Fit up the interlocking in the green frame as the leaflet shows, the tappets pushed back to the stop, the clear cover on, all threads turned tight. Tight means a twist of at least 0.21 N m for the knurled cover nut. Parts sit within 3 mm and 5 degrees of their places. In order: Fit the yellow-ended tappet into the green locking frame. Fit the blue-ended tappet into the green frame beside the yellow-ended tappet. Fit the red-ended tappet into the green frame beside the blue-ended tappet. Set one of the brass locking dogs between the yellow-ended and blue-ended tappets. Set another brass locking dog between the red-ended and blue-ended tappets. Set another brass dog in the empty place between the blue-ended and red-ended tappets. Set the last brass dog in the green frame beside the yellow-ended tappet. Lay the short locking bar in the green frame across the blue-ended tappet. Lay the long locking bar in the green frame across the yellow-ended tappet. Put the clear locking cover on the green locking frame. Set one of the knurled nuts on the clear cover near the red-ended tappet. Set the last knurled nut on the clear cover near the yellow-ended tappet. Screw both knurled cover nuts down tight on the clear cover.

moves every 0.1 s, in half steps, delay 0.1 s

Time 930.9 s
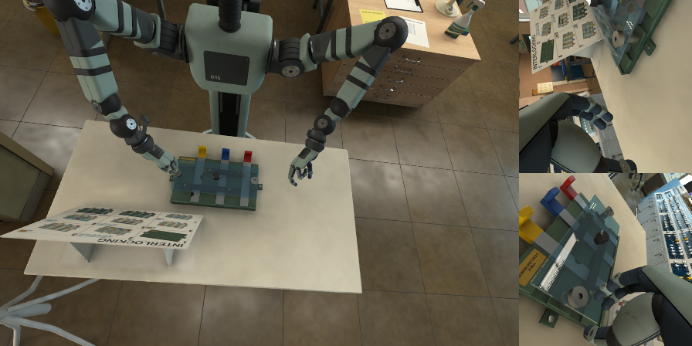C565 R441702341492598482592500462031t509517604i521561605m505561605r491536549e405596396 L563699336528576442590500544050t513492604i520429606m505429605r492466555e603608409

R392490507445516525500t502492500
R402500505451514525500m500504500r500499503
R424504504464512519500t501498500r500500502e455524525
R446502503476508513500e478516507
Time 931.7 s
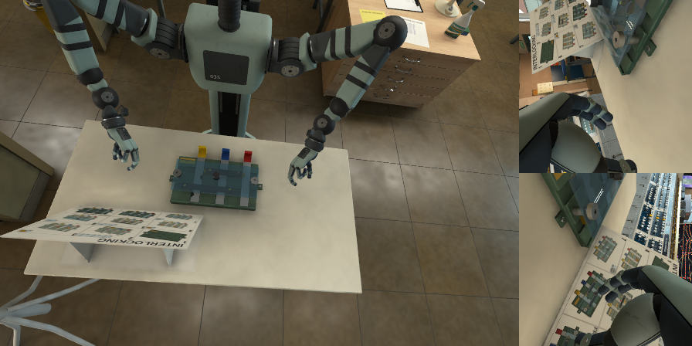C565 R413699341467577445586500449050t512508604i520571605m505571605r491534555e392600407 L563699336528576442590500544050t513492604i520429606m505429605r492466555e603609409

hold
hold
hold
hold
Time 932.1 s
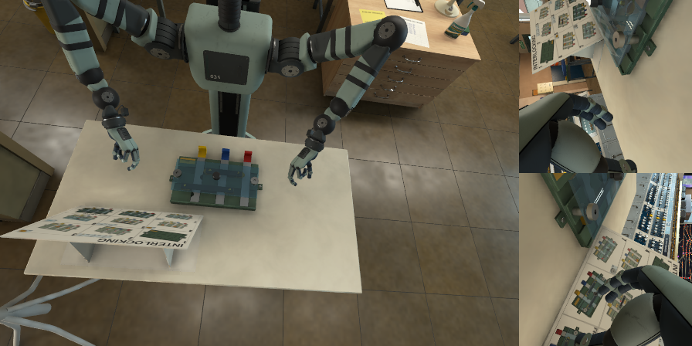C565 R413699341467577445586500449050t512508604i520571605m505571605r491534555e392599406 L563699336528576442590500544050t513492604i520429606m505429605r492466555e603609409

hold
hold
hold
hold
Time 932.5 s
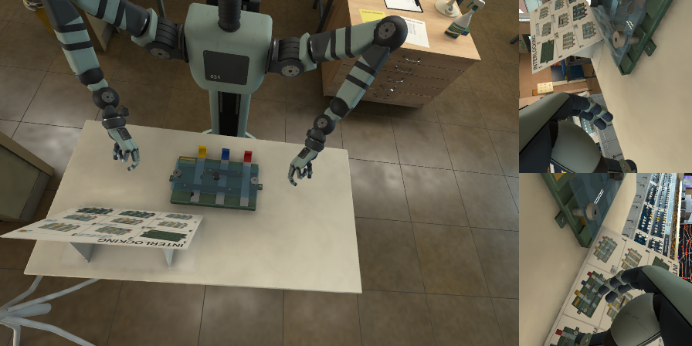C565 R413699341467577445586500449050t512508604i520571605m505571605r491534555e392599406 L563699336528576442590500544050t513492604i520429606m505429605r492466555e603608409

done
